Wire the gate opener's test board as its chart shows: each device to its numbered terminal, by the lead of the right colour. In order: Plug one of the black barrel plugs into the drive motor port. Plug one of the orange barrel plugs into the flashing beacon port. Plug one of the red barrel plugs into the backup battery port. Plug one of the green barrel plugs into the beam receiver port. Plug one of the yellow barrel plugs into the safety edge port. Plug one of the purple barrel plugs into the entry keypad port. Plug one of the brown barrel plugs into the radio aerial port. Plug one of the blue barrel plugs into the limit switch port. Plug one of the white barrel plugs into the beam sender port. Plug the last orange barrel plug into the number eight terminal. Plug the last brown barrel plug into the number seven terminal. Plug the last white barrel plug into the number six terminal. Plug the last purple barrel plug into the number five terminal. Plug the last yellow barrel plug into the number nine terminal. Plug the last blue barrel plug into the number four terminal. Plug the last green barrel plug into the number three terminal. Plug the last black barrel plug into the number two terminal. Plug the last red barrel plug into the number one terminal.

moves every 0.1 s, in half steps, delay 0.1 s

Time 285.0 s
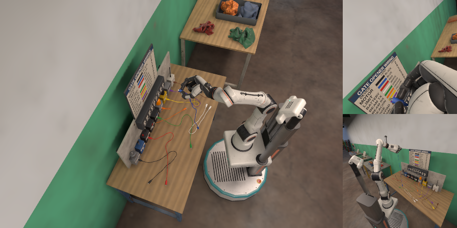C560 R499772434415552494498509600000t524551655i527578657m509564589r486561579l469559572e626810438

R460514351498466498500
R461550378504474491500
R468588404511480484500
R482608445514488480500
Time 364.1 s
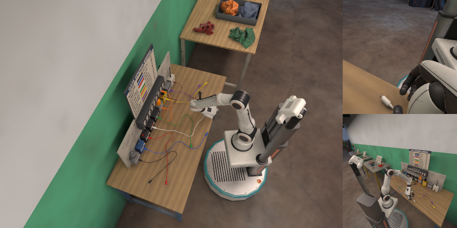C560 R558946512497590543597513479014t524541655i524592657m509561606r486557594l470556585e591815449

R509522538
R509526535
R506528522
R503528507
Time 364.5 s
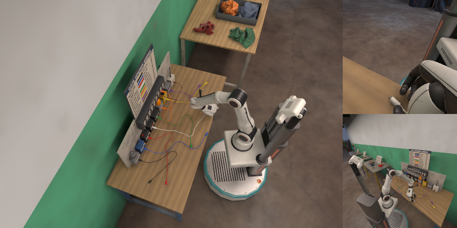C560 R559951519497591542597513479014t524541655i524592657m509561606r486557594l470556585e587817454

R500524498
R500520498500500500500
R500510498
hold
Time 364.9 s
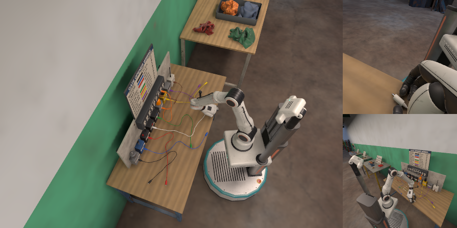C560 R560956520498591542597512479014t524541655i525591655m509561606r486557594l470556585e584819457

hold
Rt500505500i500497501
hold
hold
Rt500503500i500497502
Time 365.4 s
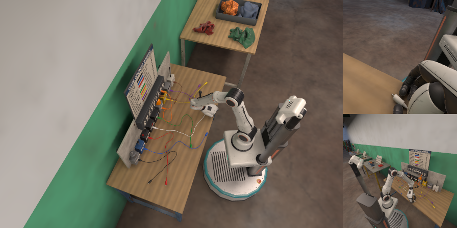C560 R560956520498591542597512479009t524545655i525589655m509561606r486557594l470556585e584819457

hold
Rt500502500i500497502
Rt500503500i500497501
Rt500503500i500496501
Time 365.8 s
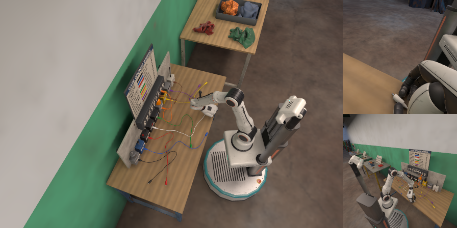C560 R560956520498591542597512479004t524548655i526585656m509561606r486557594l470556585e584819457

Rt500504500i500496501
Rt500500499i499500500
Rt501504497i500498498m500500496r500500497l500500497
Rt501507496i501495497m500499495r500500496l501500496
